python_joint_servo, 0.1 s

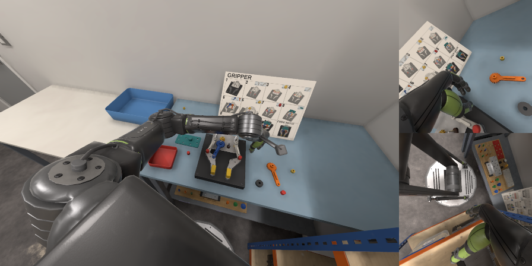R joints -63 8 -1 140 1 -80 -43, 1 -252 755, -43 -49 -76, 48 59 -65, 96, tips 15 -12 123, 21 106 124, 4 106 125, -13 107 122, -28 104 102. L joints 60 26 -69 109 35 -83 56, 488 22 948, 1 -1 -100, -96 29 -1, 22, tips 15 -29 124, 24 -66 126, 6 -66 126, -10 -40 66, -21 -39 60. Torso joints 458. Base. Head 33 49. Camera 86 43 1424, 55 36 -76, 55 -84 0
right.servo_j([-1.106, 0.133, -0.024, 2.452, 0.009, -1.402, -0.747])
right.gripper.move(0.096)
right.move_thumb(0.015, -0.012, 0.123)
right.move_index(0.021, 0.106, 0.124)
right.move_middle(0.004, 0.106, 0.125)
right.move_ring(-0.013, 0.107, 0.122)
right.move_little(-0.028, 0.104, 0.102)
left.servo_j([1.053, 0.447, -1.202, 1.900, 0.612, -1.454, 0.978])
left.gripper.move(0.022)
left.move_thumb(0.015, -0.029, 0.124)
left.move_index(0.024, -0.066, 0.126)
left.move_middle(0.006, -0.066, 0.126)
left.move_ring(-0.010, -0.040, 0.066)
left.move_little(-0.021, -0.039, 0.060)
torso.move(0.458)
base.move(0.000, 0.000, 0.000)
head.move(0.578, 0.857)

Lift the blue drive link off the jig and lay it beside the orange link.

left.servo_j([1.024, 0.649, -1.154, 1.983, 0.767, -1.296, 0.753])
left.gripper.move(0.021)
left.move_thumb(0.015, -0.028, 0.124)
left.move_index(0.024, -0.065, 0.126)
head.move(0.577, 0.856)
